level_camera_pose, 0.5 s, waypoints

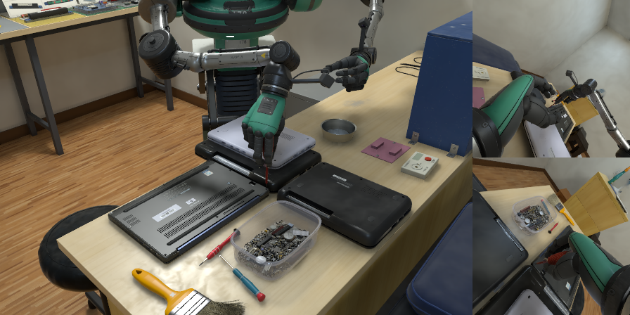R 58 482 802, -4 100 6, -44 4 -90, 10, tips 16 33 124, 24 58 125, 7 58 124, -10 43 56, -22 42 51. L 240 377 1041, -89 2 -46, -46 3 89, 42, tips 15 -18 124, 23 -75 126, 6 -75 125, -10 -40 66, -21 -39 60. Base. Camera 584, -1 51 86, 100 2 0
R514621451496600506456504410010t500500500i500500500m500500500r500500500l500500500 L560594510411502454454503589042t500500500i500500500m500500500r500500500l500500500 B500500500

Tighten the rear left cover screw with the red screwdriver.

R514621451493600501553504415001t500515495i499497499m499490495
